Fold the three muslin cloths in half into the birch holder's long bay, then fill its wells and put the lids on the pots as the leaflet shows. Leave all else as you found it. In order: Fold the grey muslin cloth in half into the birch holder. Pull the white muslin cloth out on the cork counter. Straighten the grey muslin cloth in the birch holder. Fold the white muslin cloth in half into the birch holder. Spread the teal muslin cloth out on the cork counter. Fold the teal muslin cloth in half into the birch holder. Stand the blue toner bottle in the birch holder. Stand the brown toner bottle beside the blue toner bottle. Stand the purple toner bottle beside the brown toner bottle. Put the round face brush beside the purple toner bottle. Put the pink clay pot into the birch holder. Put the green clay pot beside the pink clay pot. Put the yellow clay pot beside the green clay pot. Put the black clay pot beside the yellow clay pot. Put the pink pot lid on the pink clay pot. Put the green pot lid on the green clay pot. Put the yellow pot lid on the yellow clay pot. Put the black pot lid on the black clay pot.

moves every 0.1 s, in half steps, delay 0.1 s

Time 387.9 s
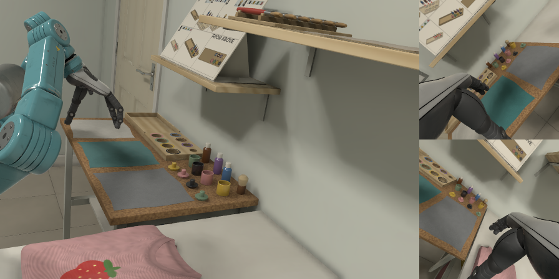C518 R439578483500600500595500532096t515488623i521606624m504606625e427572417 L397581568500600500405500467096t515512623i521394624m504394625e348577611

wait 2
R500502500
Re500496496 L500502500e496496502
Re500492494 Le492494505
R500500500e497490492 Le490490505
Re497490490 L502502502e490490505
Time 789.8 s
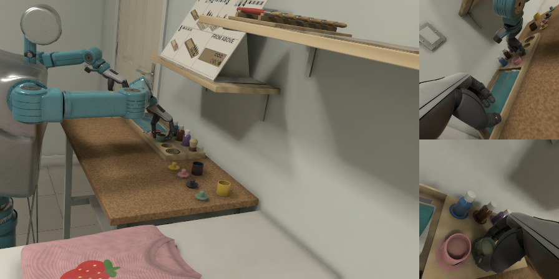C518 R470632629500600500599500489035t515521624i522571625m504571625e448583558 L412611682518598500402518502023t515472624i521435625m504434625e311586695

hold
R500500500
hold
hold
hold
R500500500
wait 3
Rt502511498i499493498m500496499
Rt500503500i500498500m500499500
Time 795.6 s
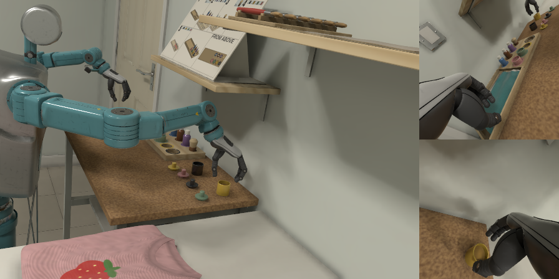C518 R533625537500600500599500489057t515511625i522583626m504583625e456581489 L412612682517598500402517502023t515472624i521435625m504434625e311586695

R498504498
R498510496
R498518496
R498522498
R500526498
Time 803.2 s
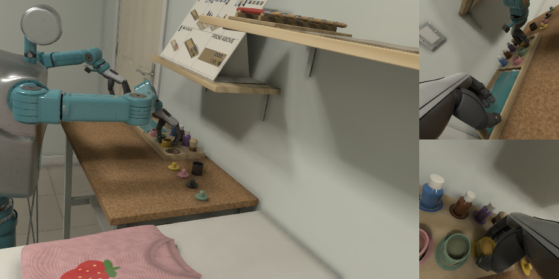C518 R477631615500600500599500490035t514522624i522571626m504572625e455583544 L412612682517598500402517502023t515472624i521435625m504434625e311586695

hold
hold
R500500500t502515497i499489497
hold
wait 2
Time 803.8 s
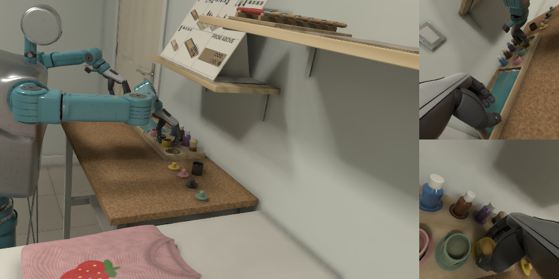C518 R477631615500600500599500490035t515522624i521571625m504572625e455583544 L412612682517598500402517502023t515472624i521435625m504434625e311586695

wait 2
Rt501508499i500495499m500497499
Rt499500500i500499500m500499500
Rt500499500i500501500m500501500
Rt500499500i500502500m500502500
Rt500498500i500502500m500503500
Rt500498500i500503500m500503500
Rt500492500i500508500m500508500
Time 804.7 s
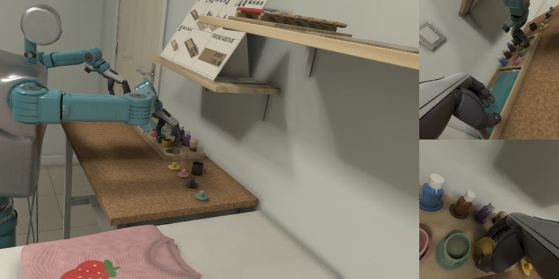C518 R477631615500600500599500490040t514519624i522574625m504575625e455583544 L412612682517598500402517502023t515472624i521435625m504434625e311586695

Ri500508500m500508500
hold
Rt501497500
hold
hold
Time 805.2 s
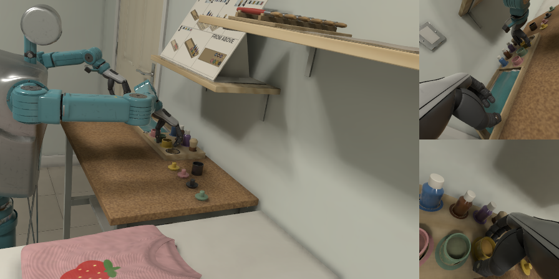C518 R477631615500600500599500490056t515511624i522582625m504583625e455583544 L412612682517598500402517502023t515472624i521435625m504434625e311586695

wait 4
R500494500
R500482500
R500468498500502500500
R504456494
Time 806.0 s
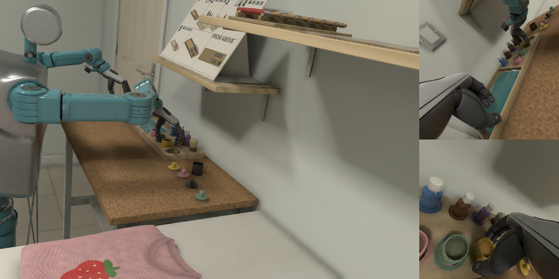C518 R477629615500600500599500490057t515511624i522582625m504583625e455582544 L412612682517598500402517502023t515472624i521435625m504434625e311586695

R514462475
R528478450
R541492431
R544500424e518496424
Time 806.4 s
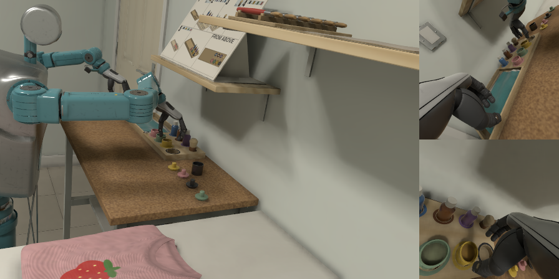C518 R481622608501600500599499489057t515511624i522582625m504583625e457579539 L412612682518598500402518502023t515472624i521435625m504434625e311586695

R544502424
R545502426
R549502428
R551504432
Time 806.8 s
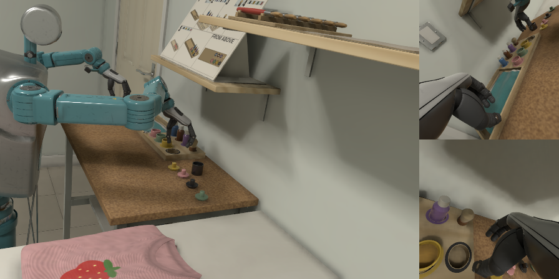C518 R491623592500600500599500489057t515511624i522582625m504583625e460579523 L412612682518598500402518502023t515472624i521435625m504434625e311586695

R553506434
R555506434e498500444
R553506438e496498450
R544504449e495500460
